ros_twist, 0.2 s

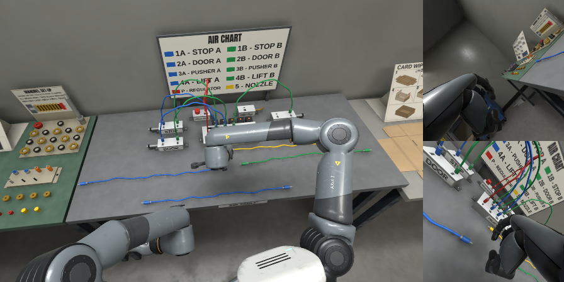R 528 -187 83, -9 -22 -97, 84 -54 4, 10, tips 17 28 107, 26 65 109, 6 44 75, -13 40 66. L 415 264 84, 23 56 -79, -48 -64 -60, 9, tips 18 -28 108, 26 -65 109, 6 -44 74, -13 -40 67. Base. Camera 88 97 854, 57 -29 -77, -49 -87 -3

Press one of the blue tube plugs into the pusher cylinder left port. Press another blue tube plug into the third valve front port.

right_twist: {linear: {x: 0.011, y: 0.008, z: -0.010}, angular: {x: -0.16, y: 0.03, z: 0.00}}
right_gripper: {position: 0.010}
right_thumb: {thumb_x: 0.000, thumb_y: 0.000, thumb_z: 0.000}
right_index: {index_x: 0.000, index_y: 0.000, index_z: 0.000}
right_middle: {middle_x: 0.000, middle_y: 0.000, middle_z: 0.000}
right_ring: {ring_x: 0.000, ring_y: 0.000, ring_z: 0.000}
left_twist: {linear: {x: 0.099, y: 0.035, z: -0.009}, angular: {x: 0.13, y: 0.17, z: -0.20}}
left_gripper: {position: 0.010}
left_thumb: {thumb_x: 0.000, thumb_y: 0.000, thumb_z: 0.000}
left_index: {index_x: 0.000, index_y: 0.000, index_z: 0.000}
left_middle: {middle_x: 0.000, middle_y: 0.000, middle_z: 0.000}
left_ring: {ring_x: 0.000, ring_y: 0.000, ring_z: 0.000}
cmd_vel: {linear: {x: 0.000, y: 0.000}, angular: {z: 0.00}}
